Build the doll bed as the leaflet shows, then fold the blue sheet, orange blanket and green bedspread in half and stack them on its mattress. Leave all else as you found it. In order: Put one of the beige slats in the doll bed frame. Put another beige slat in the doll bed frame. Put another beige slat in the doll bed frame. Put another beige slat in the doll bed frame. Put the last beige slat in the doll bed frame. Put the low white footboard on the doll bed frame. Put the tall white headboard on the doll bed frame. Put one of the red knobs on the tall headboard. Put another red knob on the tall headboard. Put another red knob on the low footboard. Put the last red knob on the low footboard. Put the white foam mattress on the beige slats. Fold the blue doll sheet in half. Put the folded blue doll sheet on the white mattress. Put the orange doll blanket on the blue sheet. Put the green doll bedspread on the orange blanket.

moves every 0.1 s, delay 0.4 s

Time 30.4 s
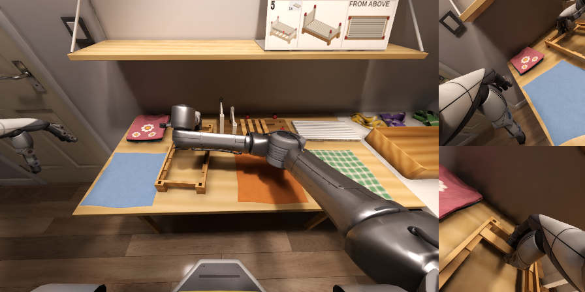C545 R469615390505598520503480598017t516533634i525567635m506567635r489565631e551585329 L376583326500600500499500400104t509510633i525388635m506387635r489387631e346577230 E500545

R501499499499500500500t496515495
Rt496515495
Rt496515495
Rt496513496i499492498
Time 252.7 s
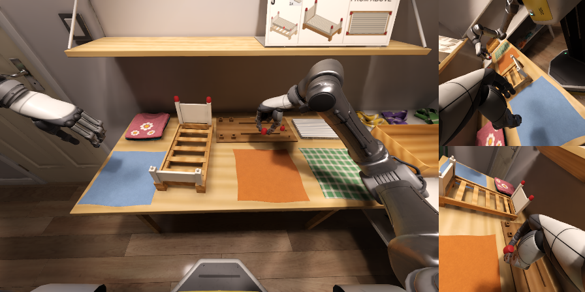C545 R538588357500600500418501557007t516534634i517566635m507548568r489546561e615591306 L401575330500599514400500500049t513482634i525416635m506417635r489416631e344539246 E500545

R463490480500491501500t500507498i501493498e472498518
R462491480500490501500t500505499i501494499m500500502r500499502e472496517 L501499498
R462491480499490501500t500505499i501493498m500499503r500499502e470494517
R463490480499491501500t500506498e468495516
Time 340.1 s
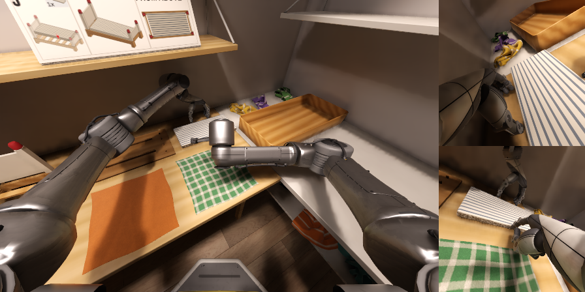C545 R495620366495599509499491600000t527585602i532622630m505543570r489540563e584588323 L472617422504600492418499443078t511497634i525402635m507402635r489401631e418573331 E500545

R499486502 L491489487503501502500
R497488504 L488491482504501502500
R496490505 L485494477504501502500
R496491507500499500500 L483495475504501502500
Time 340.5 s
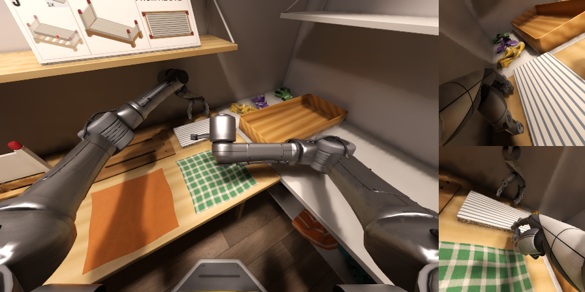C545 R495614365495599509499490600000t527585602i531618631m505543570r489540563e584584325 L471612422504600493418499443079t511497634i525401635m507402635r489401631e416570331 E500545

R496493510500498500500 L482495474504501502500
R495495513500497500500 L482495474504501503500
R493498516499495499500 L482495475504501503500
R492499518498493499500 L483496477504501502500
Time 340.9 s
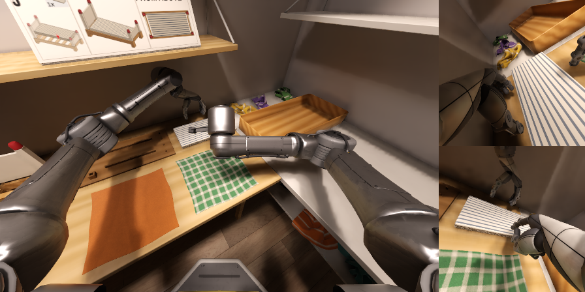C545 R494609368496599509499491600000t527585602i531618631m505543570r489540563e582581326 L465609414500600499417499444079t511497634i525401635m507402635r489401631e401573325 E500545

R492500520498492499500 L483497478503502501500
R492500520498491499500 L482497479502502502500
R492500521498491499500e494490504 L482497481501502502500
R492500521499491499500e493490504 L482498481501502501500
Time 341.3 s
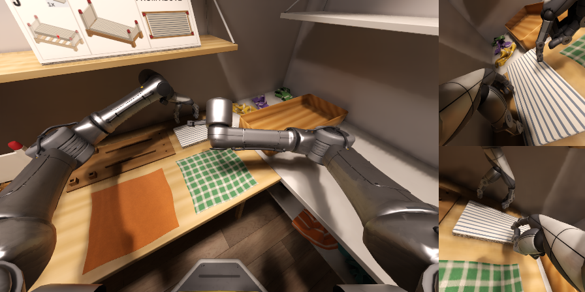C545 R491608374496600507492493599000t527585602i531619631m505543570r489540563e580578328 L457607404496600506416500445079t511497634i525401635m507402635r489401631e387576316 E500545

R492501521499491499500e491492504 L482498481501502501500
R492501521498491499500 L482498482501502501500
R492501520498491499500 L483498482501502501500
R492500520498491500500 L484498482502502501500
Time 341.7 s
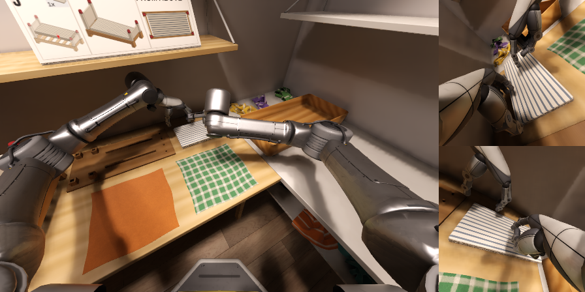C545 R487608384498600503479497598000t527585602i531619631m505543570r489540563e577574330 L448607395494599511415500447079t511497634i525401635m507402635r489401631e377576309 E500545

R493500519499491500500 L484498483502501501500
R494500516499493499500 L486498486501501501500
R495500511499495499500 L490498489500501501500
R498500507500497500500 L495499493500501501500e495495495
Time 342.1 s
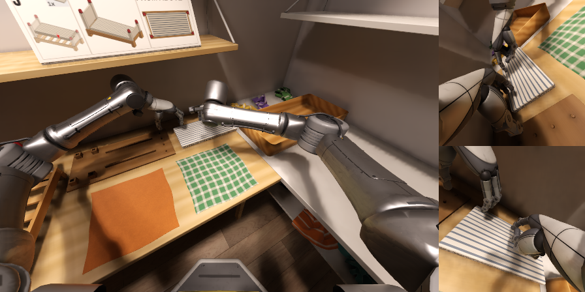C545 R483609393500600499466501594000t527585602i531619631m505543570r489540563e572570332 L440606388493599513413500450079t511497634i525401635m507402635r489401631e369575301 E500545

L499499497
hold
hold
hold
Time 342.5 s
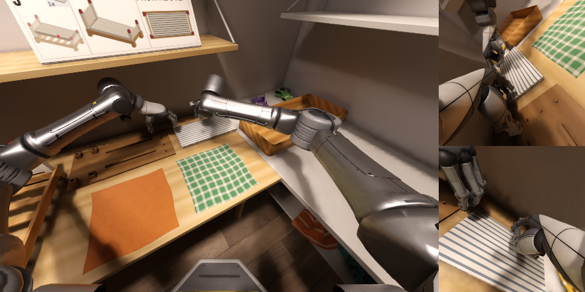C545 R481610400502600496457504590000t527585602i531619631m505543570r489540563e567568333 L435606383492598515413500451079t511497634i525401635m507402635r489401631e365573295 E500545

Rt499498504i499502500
Rt495481521i498508496m500504512r500499506
Rt486433536i496516489m500522540r499508533
Rt481395519i495517486m500561551r498542556
Rt484403497i496516485m501594528r498593542
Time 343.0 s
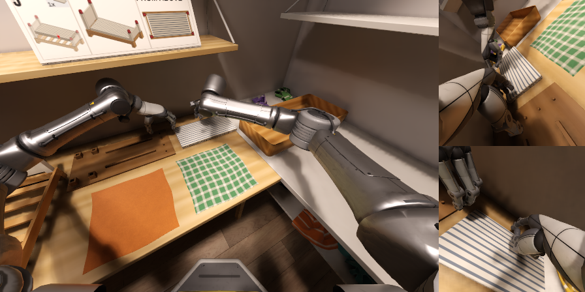C545 R481610400502600497456503590000t527585602i531619631m505543570r489540563e567568333 L434606382492598515412500452079t511497634i525401635m507402635r489401631e364573295 E500545

Rt491433478m501578504r500594513
Rt497469482r502562489
Rm500513493r502522489
Rr501507495
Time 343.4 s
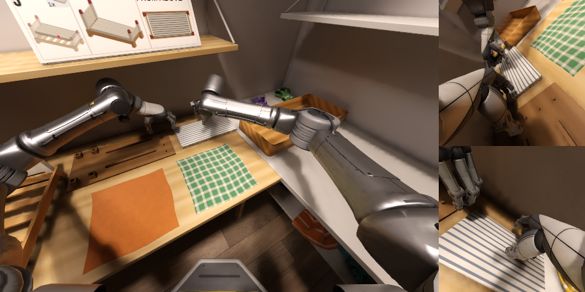C545 R481610400502600497456503590083t511508637i527635619m505579619r487559610e567569332 L434606382492598515412500452079t511497634i525401635m507402635r489401631e364573295 E500545

Rt500499499
R501500499m500501500r500502499
R501502499
R500506499
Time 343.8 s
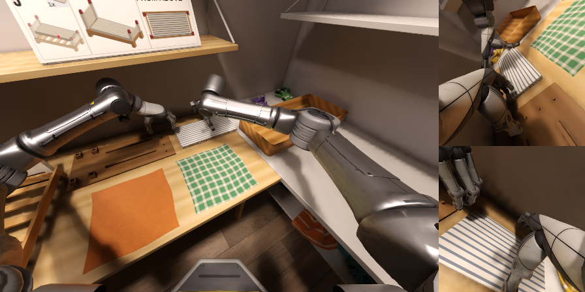C545 R481610400502600497456503590104t506461615i525642612m506641613r489641610e567568333 L434606382492598515412500452079t511497634i525401635m507402635r489401631e364573295 E500545

R500510500
R501512500
R501512500
R501512500
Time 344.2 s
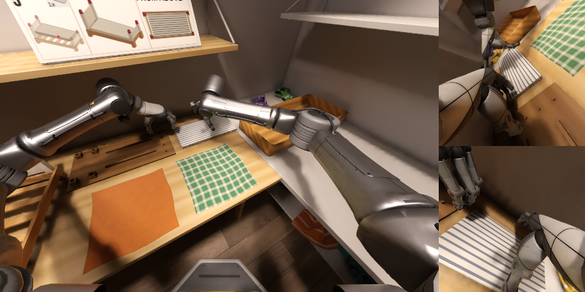C545 R480611400502600497456503590104t506461615i525642612m506643612r489643608e567569332 L434606382492598515412500452079t511497634i525401635m507402635r489401631e364573295 E500545

R501512499
R501511499
R501509499
R501507498
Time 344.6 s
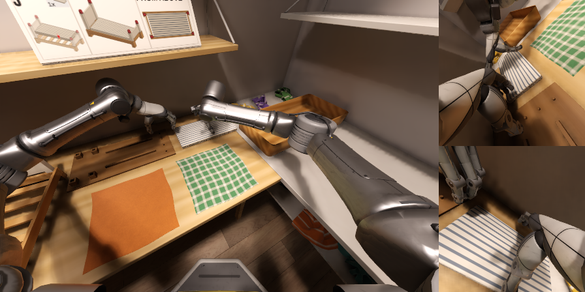C545 R480617401502600497456504590104t506461615i525642612m506643612r489643608e566573332 L434606382492598515412500452079t511497634i525401635m507402635r489401631e364573295 E500545

R501506498
R501505498
R501503499
R501501499
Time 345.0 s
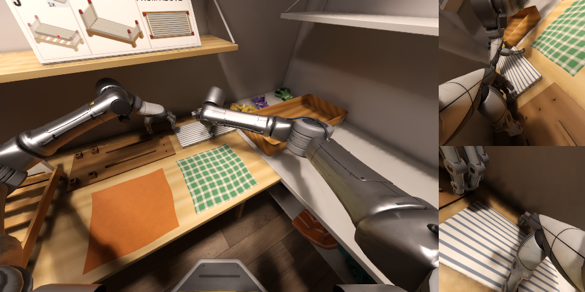C545 R480622401502600497456504590104t506461615i525642612m506643612r489643608e566576331 L434606382492598515412500452079t511497634i525401635m507402635r489401631e364573295 E500545

hold
hold
hold
hold
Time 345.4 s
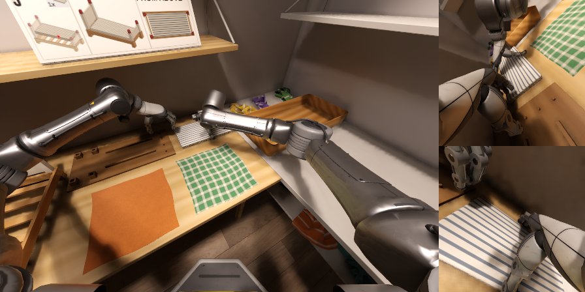C545 R480624400502600497456503590104t506461615i525642612m506643612r489643608e566577331 L434606382492598515412500452079t511497634i525401635m507402635r489401631e364573295 E500545

R501499499
R501501499
R501503499
R501504499
R501504499
R501499499
hold
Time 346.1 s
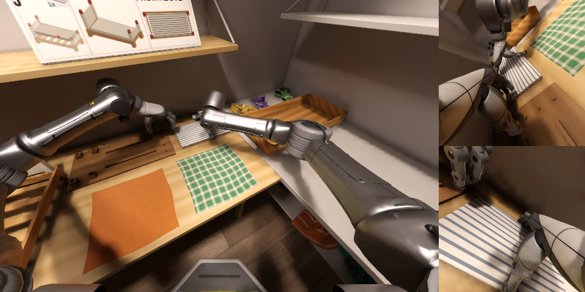C545 R480625400502600497456503590104t506461615i525642612m506643612r489643608e566577331 L434606382492598515412500452079t511497634i525401635m507402635r489401631e364573296 E500545

hold
hold
hold
hold
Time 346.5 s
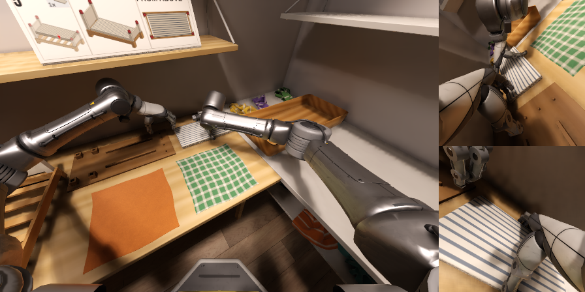C545 R481625400502600496457504590104t506461615i525642612m506643612r489643608e566577331 L434606382492598515412500452079t511497634i525401635m507402635r489401631e365573296 E500545

Rm500499500r500499501
Rt500501500r500497502
R501500499t499505503i499498502m500498501r500495505
Rt499511507i499494504m500497502
Rt498518511i499489507m500493504
R500500499t498519511i500489506m500493504r500496504
Rt498513508i500492505r500497502
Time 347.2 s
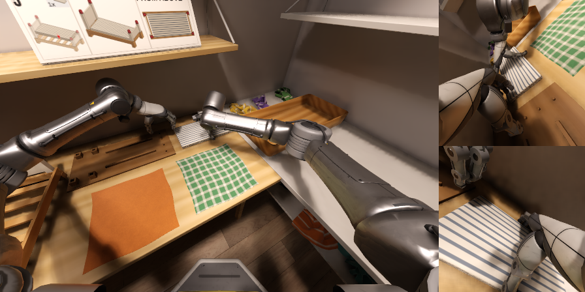C545 R481625400502600497457504590104t506461615i525642612m506642612r489641611e566577331 L434606382492598515412500452079t511497634i525401635m507402635r489401631e364573296 E500545

Rt498508506i500496503m500498502
Rt499504503i500501501m500501501r500498501
R500499499t499502501i500502499m500502500r500499500
Rt499502501i500502499
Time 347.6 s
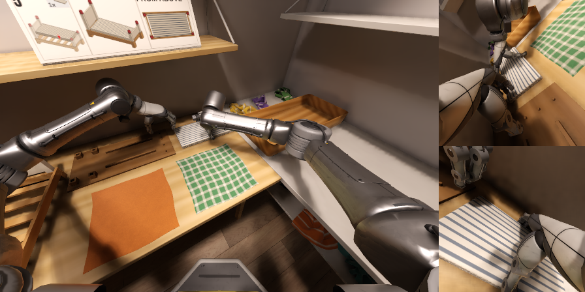C545 R481625400502600496457504590104t506465618i525635617m506636616r489637615e566577331 L434606383492598515412500452079t511497634i525401635m507402635r489401631e364573296 E500545

R501498500t499504502i500499500m500500501
R501497499t499504503i500498502r500501500
R501497499t499504503
R501497499t499504502i500498502m500499501
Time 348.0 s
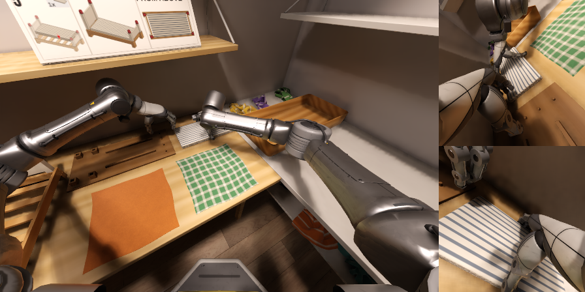C545 R480625400502600496456504590104t506465618i525636617m506637617r489635615e566577331 L434606382492598515412500452079t511497634i525401635m507402635r489401631e364573296 E500545

Rt499505502i500496503m500497502r500499500
Rt499504502r500499501
Rt499504502
Rt499504502m500498501
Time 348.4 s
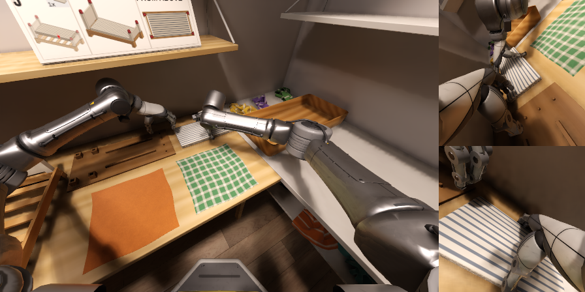C545 R481624400502600497456504590104t506467620i525635618m506636618r489636615e566577331 L434606382492598515412500452079t511497634i525401635m507402635r489401631e364573295 E500545

Rt499504502r500499500
Rt499504502r500499501
Rt499503502
Rt499503502m500499501
Rt499503502r500499501
Rt499503501m501498501
Rt499503501r500499501
R500498499t499503501r500499501
Rt498503502r500498501
Rt498503502m500499501
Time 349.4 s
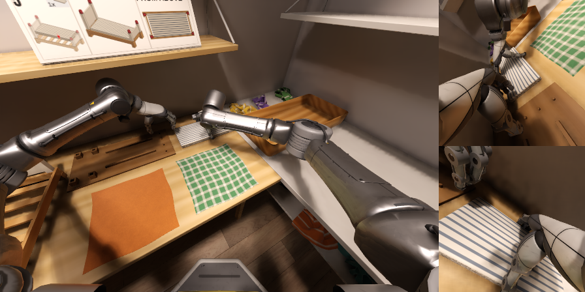C545 R481624400502600497457504590104t507469620i525633620m507633621r489634617e566577331 L434606382492598515412500452079t511497634i525401635m507402635r489401631e364573296 E500545

Rt498503501
R501498499t498502501m500498501
Rt498502501
Rt498502501
Rt498502501r500499501
Rt498503501i500499501r500498501
Rt498504501
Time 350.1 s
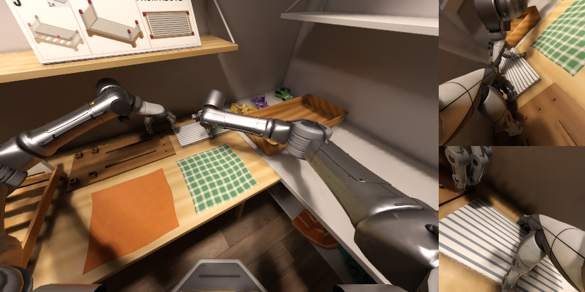C545 R480623400502600497456504590104t507470621i525633620m507632621r489633618e566576331 L434606382492598515412500452079t511497634i525401635m507402635r489401631e364573295 E500545

Rt497504502i500498501m499498501r500497501
Rt497503501i500499500r500498501
Rt498501500
R501498499t497501500m500499501
Rt497502501
R501497499t497502501
R501496499t497502500i500497502
R501496499t497502500r500498501
R501497499t499506503i500497502r499500500
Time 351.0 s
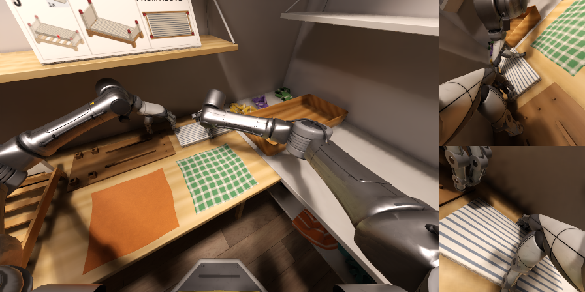C545 R480623400502600497456504590104t507471621i525632621m506631622r489631619e566576331 L434606382492598515412500452079t511497634i525401635m507402635r489401631e364573295 E500545

R501497499t499506505
R501497499t499505504r500501500
R501497499t499503502
R501497499t498503502i500497502m500499500
